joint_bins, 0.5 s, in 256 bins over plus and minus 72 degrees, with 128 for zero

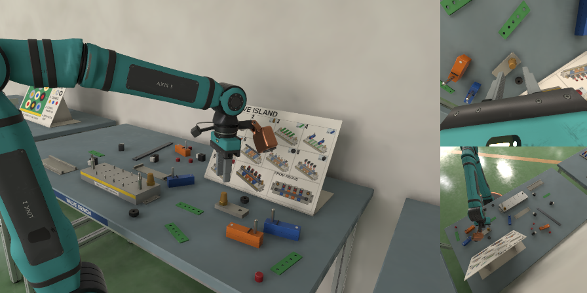R joints 37 -16 121 1 76 6, 397 -251 108, 0 1 -100, 69 73 1, 38. Camera -385 -568 469, 88 37 -31, 40 -92 4

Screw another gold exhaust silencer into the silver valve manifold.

128 129 133 128 122 128 89
